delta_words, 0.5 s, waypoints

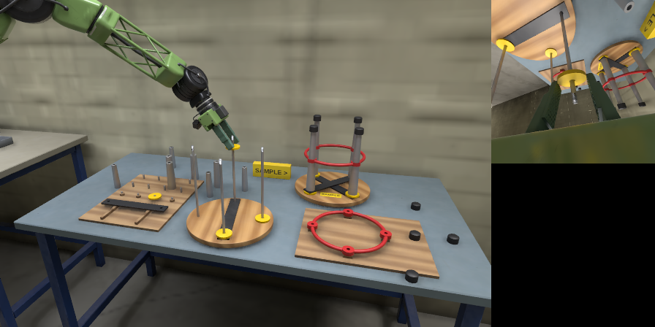R -45 359 1055, 56 81 -16, 28 0 96, 46. Base. Camera 584, -1 37 93, 100 2 0

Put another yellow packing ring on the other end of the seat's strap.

R down 128 close 10 B500500500
